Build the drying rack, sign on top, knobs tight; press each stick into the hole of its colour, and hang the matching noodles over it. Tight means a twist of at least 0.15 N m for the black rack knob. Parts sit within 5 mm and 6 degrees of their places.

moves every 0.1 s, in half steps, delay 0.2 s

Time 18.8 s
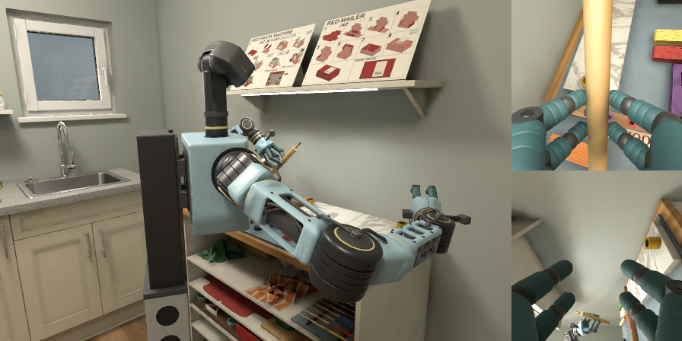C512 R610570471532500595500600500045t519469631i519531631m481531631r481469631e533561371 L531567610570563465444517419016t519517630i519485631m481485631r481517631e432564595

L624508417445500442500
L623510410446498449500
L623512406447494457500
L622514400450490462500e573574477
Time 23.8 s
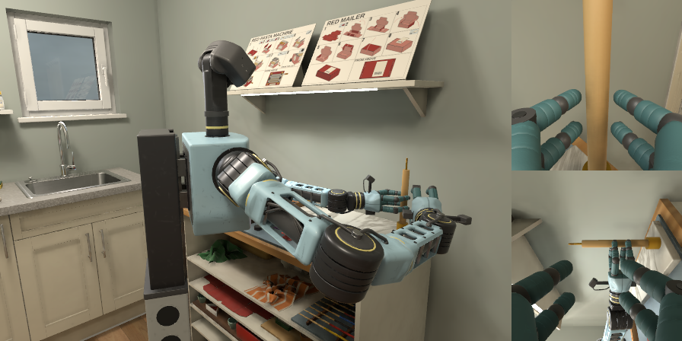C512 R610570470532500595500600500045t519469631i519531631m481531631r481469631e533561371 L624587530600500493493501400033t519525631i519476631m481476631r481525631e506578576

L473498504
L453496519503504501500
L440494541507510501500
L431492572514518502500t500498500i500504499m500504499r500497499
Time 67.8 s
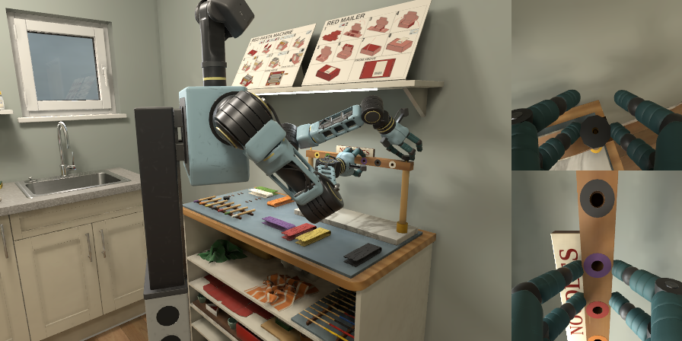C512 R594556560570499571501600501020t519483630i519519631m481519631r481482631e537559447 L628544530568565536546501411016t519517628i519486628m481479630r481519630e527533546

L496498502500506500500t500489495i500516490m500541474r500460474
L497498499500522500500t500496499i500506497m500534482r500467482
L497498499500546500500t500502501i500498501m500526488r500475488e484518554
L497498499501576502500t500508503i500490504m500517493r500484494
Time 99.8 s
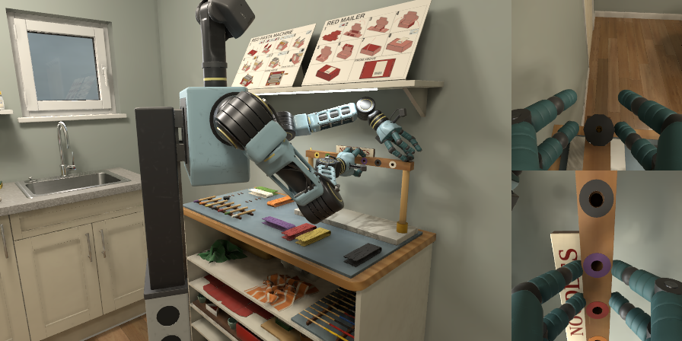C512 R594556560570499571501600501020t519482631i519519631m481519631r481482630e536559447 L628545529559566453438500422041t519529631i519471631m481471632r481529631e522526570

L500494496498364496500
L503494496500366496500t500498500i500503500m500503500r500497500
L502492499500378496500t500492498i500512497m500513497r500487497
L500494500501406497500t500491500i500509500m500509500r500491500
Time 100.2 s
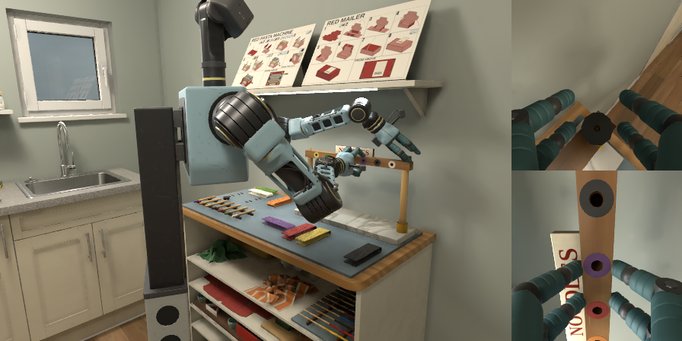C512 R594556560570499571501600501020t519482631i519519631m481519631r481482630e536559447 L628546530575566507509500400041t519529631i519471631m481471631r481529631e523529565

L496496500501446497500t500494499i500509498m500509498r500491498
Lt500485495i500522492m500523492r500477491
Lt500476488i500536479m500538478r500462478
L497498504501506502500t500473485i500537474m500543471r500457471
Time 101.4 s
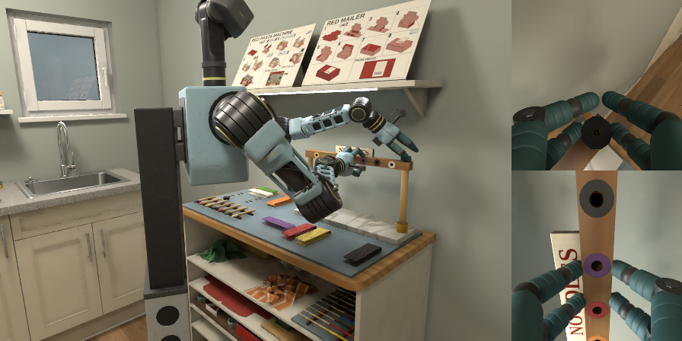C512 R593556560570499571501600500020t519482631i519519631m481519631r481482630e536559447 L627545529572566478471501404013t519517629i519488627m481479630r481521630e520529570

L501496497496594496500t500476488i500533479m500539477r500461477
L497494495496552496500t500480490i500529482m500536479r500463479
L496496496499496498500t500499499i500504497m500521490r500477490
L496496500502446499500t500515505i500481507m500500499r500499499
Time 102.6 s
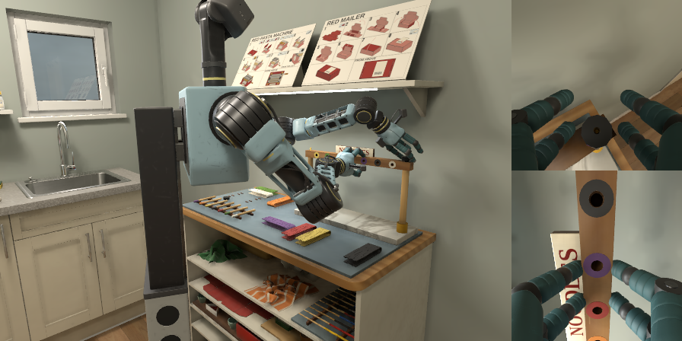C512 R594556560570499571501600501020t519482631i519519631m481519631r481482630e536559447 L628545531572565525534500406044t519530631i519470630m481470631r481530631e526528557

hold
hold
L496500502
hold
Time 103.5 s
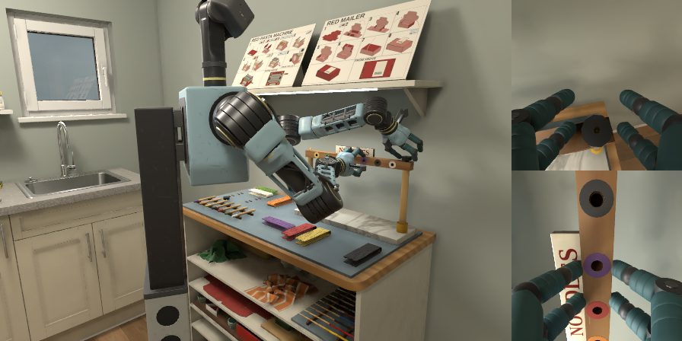C512 R594556560570499571501600501020t519482631i519519631m481519631r481482630e536559447 L628545531567564537549500413042t519529631i519471631m481471631r481529631e528526551

L500502500500504500500t500496500i500505500m500504500r500496500
L500500500500518500500t500496500i500504500m500504500r500496500
L498500501498536501500t500497501i500501502m500498501r500502501
L498500501498568501500t500499500i500502500m500503500r500497500e472518579
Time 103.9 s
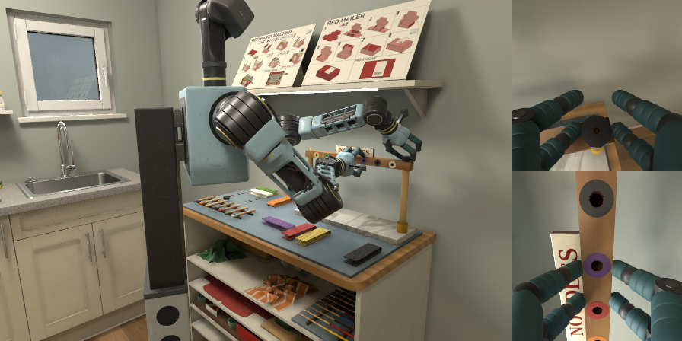C512 R594556560570499571501600501020t519482631i519519631m481519631r481482630e536559447 L628545531567564537548500412024t519521630i519481630m481478630r481523631e528527552

L498502501498596501500t500487495i500521491m500522492r500477491
L498500501500618500500t500475488i500536479m500539480r500461479
L497500499500628500500t500475488i500535478m500539478r500461477
L498498501499628498500t500489494i500517490m500534482r500466482
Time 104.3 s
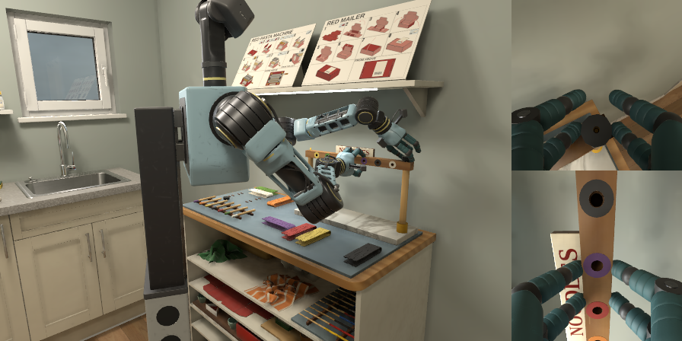C512 R594556560570499571501600501020t519482631i519519631m481519631r481482630e536559447 L628546530575566505507500400008t519514629i519490628m481480630r481520631e522530566

L501496502496622497500t500510505i500484507m500502501r500498501
L502496499496602497500t500511505i500483507m500503501r500497501
L500496496496574497500t500517504i500477506m500496501r500503501
L497498495499518498500t500516502i500479503m500490500r500508500
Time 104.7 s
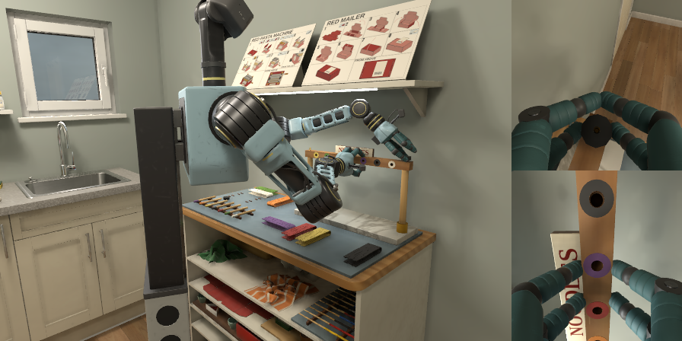C512 R594556560570499571501600501020t519482631i519519631m481519631r481482630e536559447 L627545529559566453438500422000t519511628i519494626m481480631r481521631e523526567

L496498497500466500500t500512500i500486501m500489499r500509499
L496500500500420500500t500506500m500492499r500507499
L494500501500390500500m500497500r500502499
L496500497499372498500i500499500m500501500
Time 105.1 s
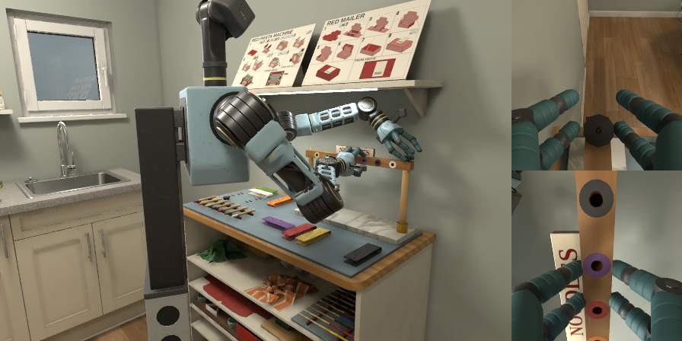C512 R594556560570499571501600501020t519482631i519519631m481519631r481482630e536559447 L628545529555566449432500426040t519529631i519472631m481471631r481528632e522527568

L500498496498362496500t500499500m500501500e524496455
L503494496500366496500t500497499i500504499m500504499r500496499
L502492499500380496500t500490498i500515497m500514497r500485497
L497494499501410497500t500490500i500510500m500510500r500490500
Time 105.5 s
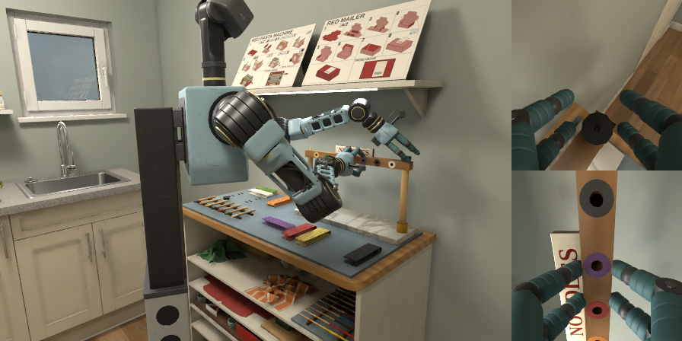C512 R594556560570499571501600501020t519482631i519519631m481519631r481482630e536559447 L628546530575566501501500400043t519529631i519471631m481471631r481529631e523528564

L496496500502448499500t500494499i500510498m500510498r500491498
Lt500485495i500522491m500524491r500476491
L495500503502496499500t500476487i500536478m500540476r500461477
L496500502500510500500t500475486i500535476m500542472r500459473
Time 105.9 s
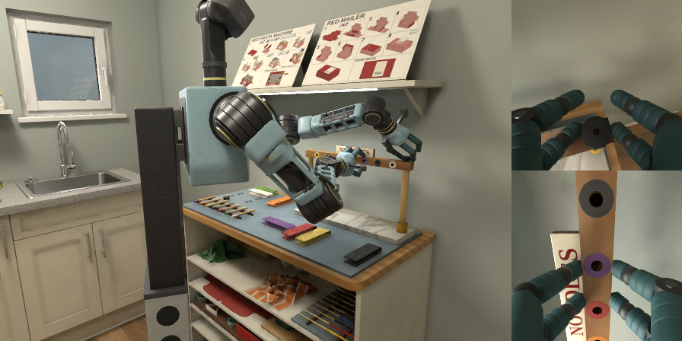C512 R594556560570499571501600501020t519482631i519519631m481519631r481482630e536559447 L628545531567565536548500412021t519520630i519482630m481478631r481521630e528525552

L497500499500526500500t500487493i500519487m500538476r500462476e492506533
L497500499501550502500t500494497i500509495m500531483r500469483
L497500499501582502500t500501501i500501500m500522490r500477490
L496502502499608503500t500507503i500492504m500513496r500486495e457516595
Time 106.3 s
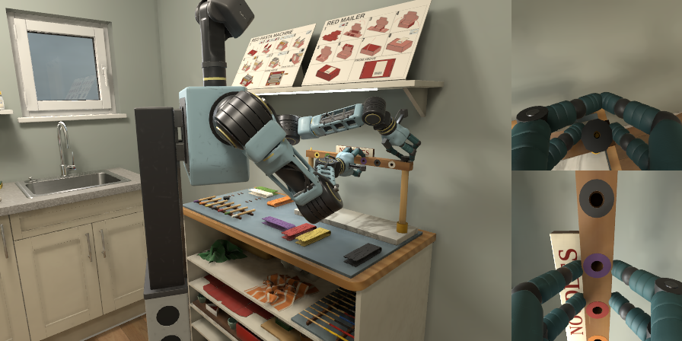C512 R594556560571499571501600501020t519482631i519519631m481519631r481482630e536559447 L628545531570564531540500409000t519508625i519498622m481481629r481519630e527527557

L496502502499624503500t500512504i500483506m500503499r500496499
L497500504498628501500t500514504i500479506m500498500r500501500
L499500503497626499500t500503500i500495501m500510496r500489496
L501498502496614497500t500487495i500517492m500525489r500473488
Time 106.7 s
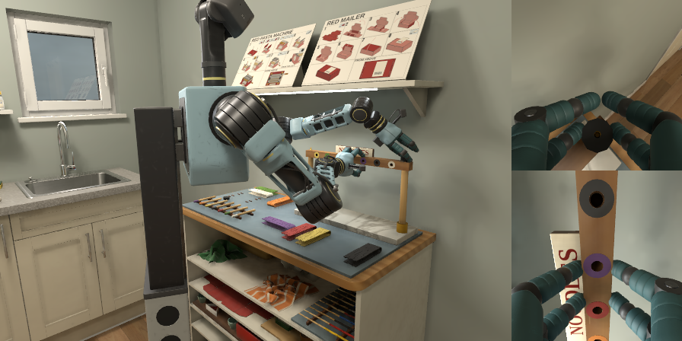C512 R593556560570499571501600501020t519482631i519519631m481519631r481482630e536559447 L628545529573566484478501402012t519517628i519489627m481480630r481521630e520528570

L499494498496592496500t500474487i500536478m500540476r500458475
L496494497496548497500t500480491i500528483m500535480r500462479
L495494498499492498500t500501500i500502499m500518492r500478491
L495496503502442499500t500517506i500479508m500497501r500500499
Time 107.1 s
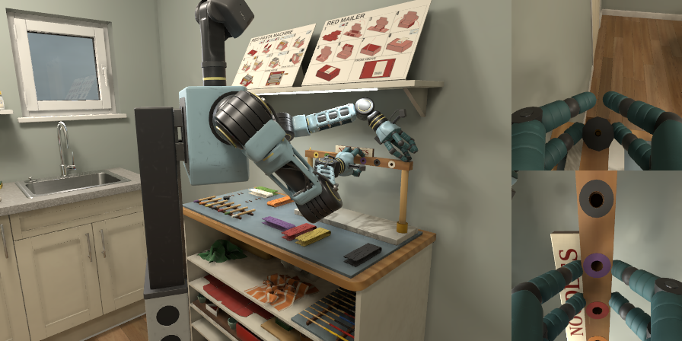C512 R594556560570499571501600501020t519482631i519519631m481519631r481482630e536559447 L628546529550565443425500434000t519508625i519498622m481482629r481521630e525523564

L493498504502404499500t500522506i500471509m500489502r500508501e464544549
L492498502500380500500m500489502r500509501e480532519
L496498497499366498500t500509502m500489501r500509501
L503494496498360496500m500496500r500504500
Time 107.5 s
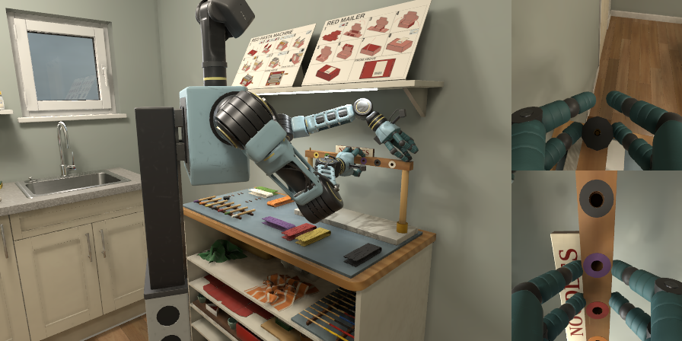C512 R594556560570499571501600500020t519482631i519519631m481519631r481482630e536559447 L628546530566566465452501412028t519525630i519481629m481476631r481525630e520529571

L503494496500372496500i500498501r500501500
L500492500502392495500r500499500
L496496500503430496500m500501500
Lt500499500i500501500m500501500
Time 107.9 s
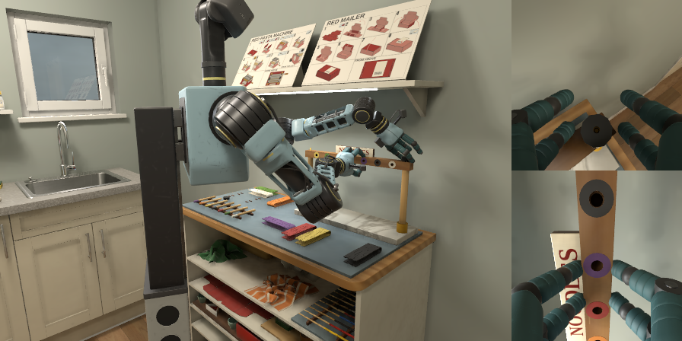C512 R594556560570499571501600501020t519482631i519519631m481519631r481482630e536559447 L628546531572566521528499404044t519530631i519470631m481470631r481530631e526528557

hold
hold
hold
hold
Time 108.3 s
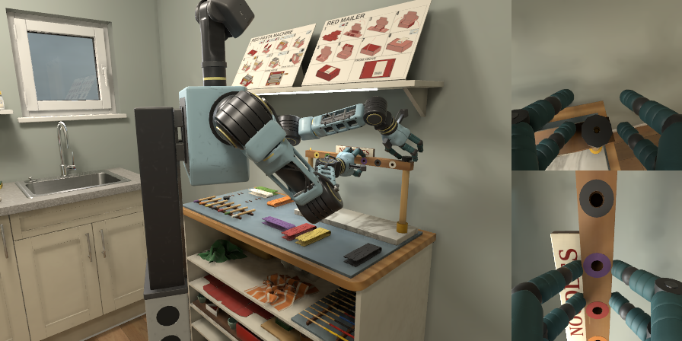C512 R594556560570499571501600501020t519482631i519519631m481519631r481482630e536559447 L627545531567564537549500413043t519529631i519470631m481471631r481529631e528527551

Lt500492500i500507500m500507500r500493500
Lt500496499i500505499m500505499r500495499
Lt500485495i500522493m500522493r500478493
L498498501500504500500t500495500i500505500m500505500r500495500
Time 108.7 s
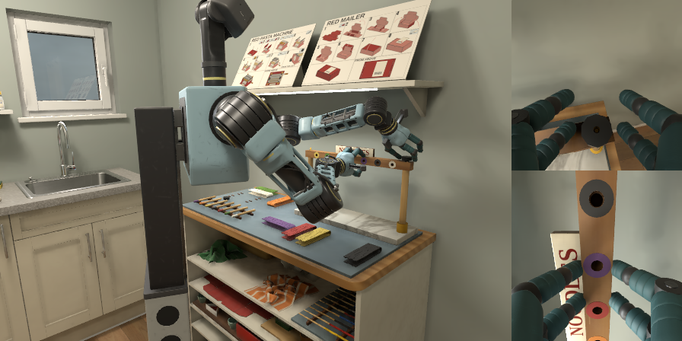C512 R594556560570499571501600501020t519482631i519519631m481519631r481482630e536559447 L628545531567564537549500413037t519526631i519473631m481473631r481527631e528527551

L498498501500518500500i500503501m500499501r500501501e494502525
L500498500500536500500t500500503i500498503m500496502r500504502
L498500501500568500500t500492497i500513496m500516495r500484495
L498502501501596502500t500478490i500533483m500535483r500465483e461520593
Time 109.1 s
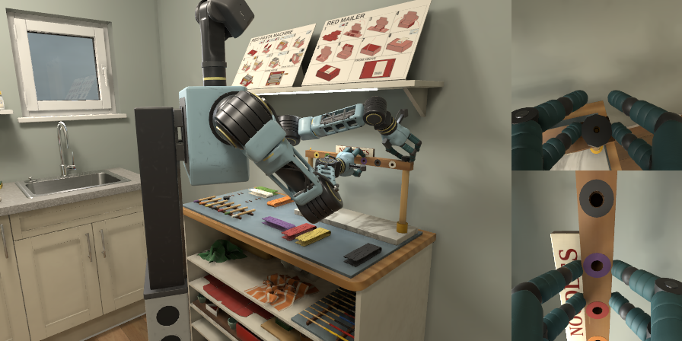C512 R594556560570499571501600501020t519482631i519519631m481519631r481482630e536559447 L628545531569564533544500410021t519519631i519482630m481478631r481522631e527527555

L498502501501618502500t500475486i500537476m500541476r500459476
L498502501498628501500t500486493i500521487m500534482r500466482
L498500501497628499500t500510505i500484506m500503501r500498501
L501498502496620497500t500511505r500497501
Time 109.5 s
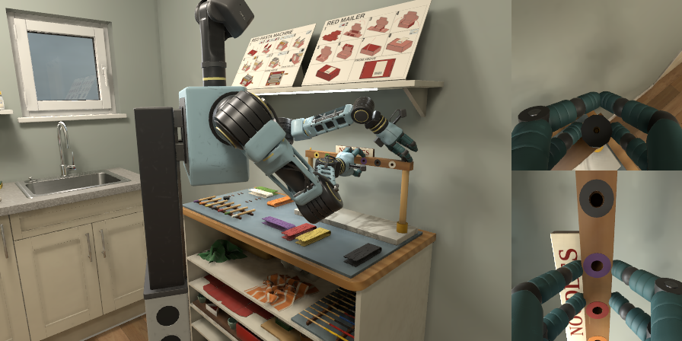C512 R594556560570499571501600500020t519482631i519519631m481519631r481482630e536559447 L628545530575566492488501401000t519508626i519498625m481480630r481519630e521530569

L502498499496600497500i500484506m500504501
L500498496496574497500t500511501i500485503m500499500r500501500
L498498496497520499500t500513500i500485501m500491500r500506499
L498500496499466498500m500490499r500507499
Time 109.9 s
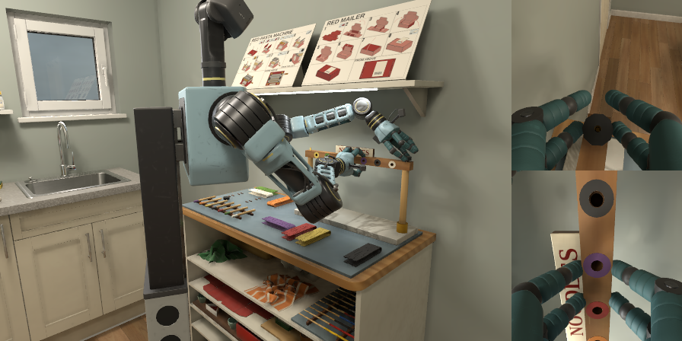C512 R594556560570499571501600500020t519482631i519519631m481519631r481482630e536559447 L627545529553566446428500430018t519518631i519483630m481480632r481523632e524524565

L496500502502420499500m500491499r500507499
L496500500500390500500t500502500i500498500m500496499r500503499
L496500497499372498500m500499500
L499498494498362496500m500501500e524494455
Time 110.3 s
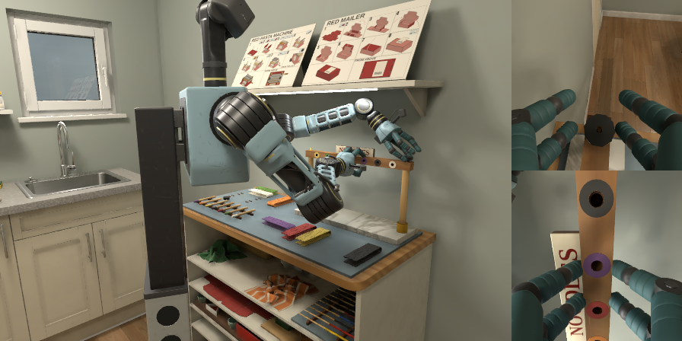C512 R594556560570499571501600500020t519482631i519519631m481519631r481482630e536559447 L628546530563566459445501417042t519529631i519471631m481470631r481529631e520528571

L501494497500366496500t500497499i500504499m500504499r500496499
L502492499500380496500t500490498i500515497m500516497r500484497
L498494501501410497500t500490500i500510500m500510500r500490500
Rm500455468r500546460 L496496500502448499500t500495500i500509499m500509499r500492499
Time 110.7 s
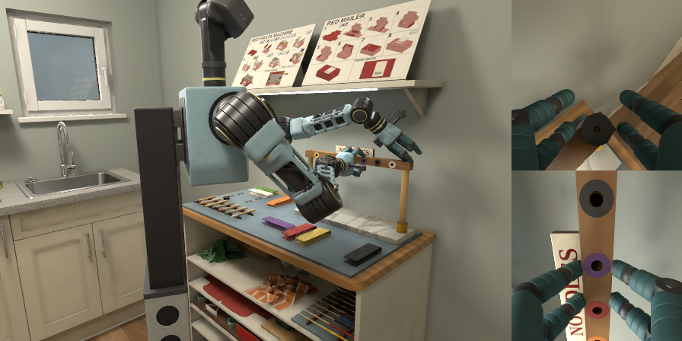C512 R594556560570499571501600501020t519482631i519519631m481519631r481482630e536559447 L628546531574566515520500402039t519528630i519473631m481472631r481528631e525527560

Lt500486495i500521491m500523491r500478491
L496500502502496499500t500477488i500535478m500539477r500462478
L496498502500510500500t500475486i500536475m500542472r500458472
L498498501500526500500t500486493i500520486m500539475r500460475
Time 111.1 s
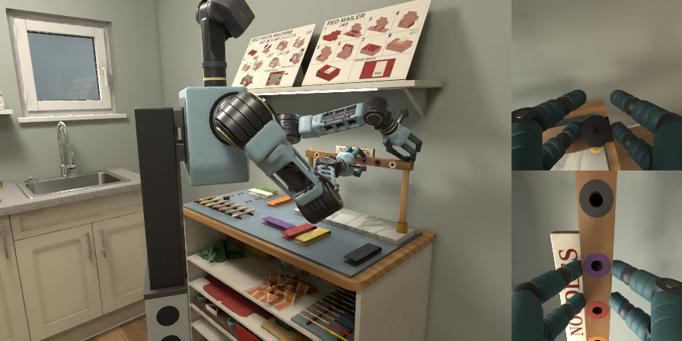C512 R594556560570499571501600501020t519482631i519519631m481519631r481482630e536559447 L628545531567565537549500413009t519515628i519490627m481480630r481521630e528525552

L497498499500552500500t500493497i500510495m500532482r500467482e480512563
L497500499500582500500t500499500i500502500m500524489r500475489
L497500499499608503500t500506502i500493503m500515494r500484494
L496502500499624503500t500512504i500485506m500505498r500493498
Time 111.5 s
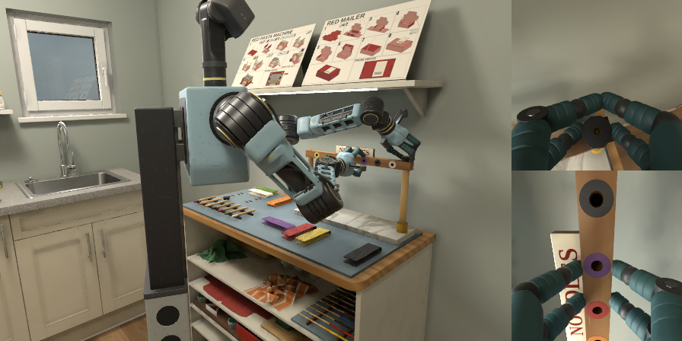C512 R594556560570499571501600501020t519482631i519519631m481519631r481482630e536559447 L628545530573564524531500405000t519509625i519499622m481481630r481520630e525527561

L498500501498628501500t500515504i500479506m500498500r500501500
L501498502499626498500t500503501i500495502m500512496r500487496
L503496501496612497500t500486494i500518490m500528487r500471486
L501494497496592496500t500472486i500536476m500541474r500457473
